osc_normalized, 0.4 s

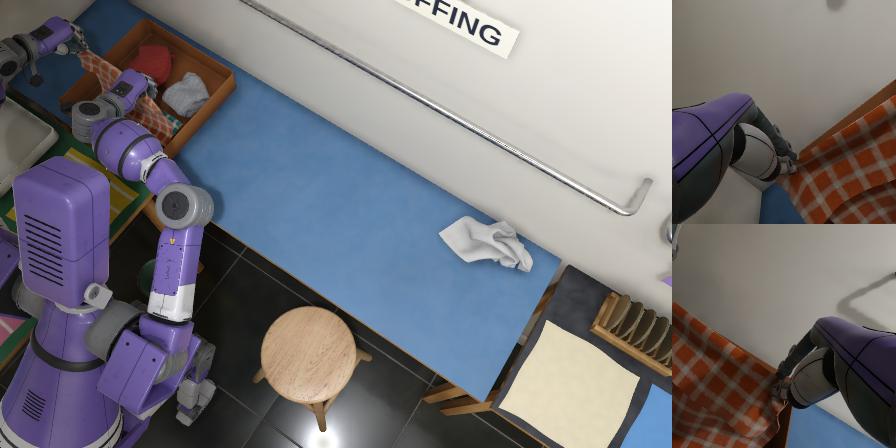R 615 222 980, 40 12 -91, 91 1 41, 0, tips 16 41 124, 20 55 126, 1 51 125, -12 47 122. L 636 418 1005, 41 5 -91, -90 14 -40, 0, tips 16 -40 125, 21 -52 126, 6 -50 126, -12 -47 122. Base. Camera 156 -570 2126, 31 16 -93, 49 -87 1

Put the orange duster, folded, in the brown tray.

[0.188, -0.020, -0.194, -0.010, 0.029, 0.004, 1.00, 0.000, 0.000, 0.000, 0.000, 0.000, 0.000, 0.000, 0.000, 0.000, 0.000, 0.000, 0.000, 0.201, -0.021, -0.191, 0.000, 0.030, -0.012, 1.00, 0.000, 0.000, 0.000, 0.000, 0.000, 0.000, 0.000, 0.000, 0.000, 0.000, 0.000, 0.000, 0.000, 0.000, 0.000]
